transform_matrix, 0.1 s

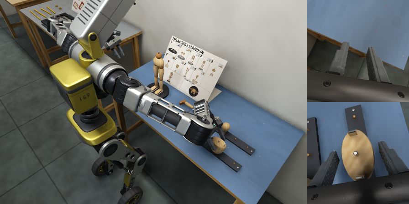R 357 -500 82, 3 -63 -78, -100 -5 0, 69. L 383 352 155, 16 -56 -82, -97 -26 -1, 31. Base. Camera -257 -738 979, 45 53 -72, 75 -66 -1
right matrix: 0.033 -0.999 0.033 0.357 -0.775 -0.046 -0.631 -0.500 0.632 -0.004 -0.775 0.082; gripper: 0.069
left matrix: 0.207 -0.966 0.157 0.383 -0.789 -0.260 -0.556 0.352 0.578 -0.008 -0.816 0.155; gripper: 0.031
base: 0.000 0.000 0.000

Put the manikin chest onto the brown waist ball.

right matrix: 0.033 -0.999 0.033 0.357 -0.775 -0.046 -0.630 -0.500 0.631 -0.004 -0.776 0.082; gripper: 0.029
